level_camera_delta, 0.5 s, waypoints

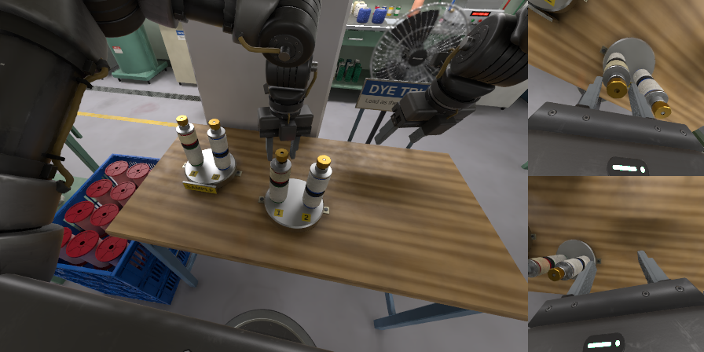R 307 286 368, -3 94 34, 100 0 7, 74. L 43 340 371, 0 100 0, 99 0 12, 47. Base. Head 11 49. Camera 559, 0 75 66, 100 0 0

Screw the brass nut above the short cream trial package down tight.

R500500500 L500500500501377500501 B500500500
